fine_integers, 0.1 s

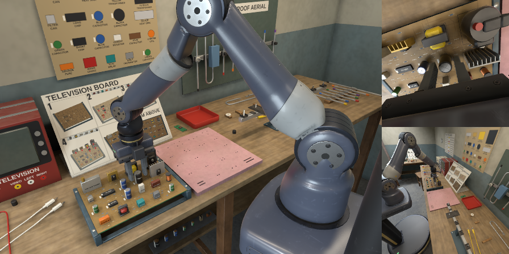R 529 143 53, 0 0 -100, -28 -96 0, 35. Base. Camera -31 540 564, 57 -67 -47, -78 -63 -4
52947,14333,5344,-31067,4430,4,3546,0,0,0

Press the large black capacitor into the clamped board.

52985,14308,6407,-31066,4431,4,3546,-2,-7,0
